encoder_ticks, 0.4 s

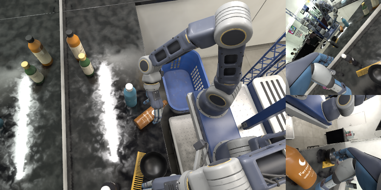R joints 45 11 27 132 48 63 -171, 520 -111 139, 36 24 -90, -39 92 9, 81, tips 12 -11 103, 18 89 104, 3 90 106, -11 90 102. L joints 0 -17 -10 108 4 52 -11, 555 180 384, 0 0 -100, -100 0 0, 81, tips 13 10 103, 18 -89 104, 3 -89 105, -11 -90 102. Torso joints 507. Camera 606 167 992, -7 -39 -92, -98 17 0
2565,2173,2357,3553,2592,2762,99,81,12,-11,103,18,89,104,3,90,106,-11,90,102,2044,1858,1938,3273,2092,2643,1922,81,13,10,103,18,-89,104,3,-89,105,-11,-90,102,507

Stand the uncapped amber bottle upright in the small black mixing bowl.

2887,2252,2699,3576,2480,2667,94,81,12,-11,103,18,89,104,3,90,106,-11,90,102,2044,1858,1938,3273,2092,2643,1922,81,13,10,103,18,-89,104,3,-89,105,-11,-90,102,507
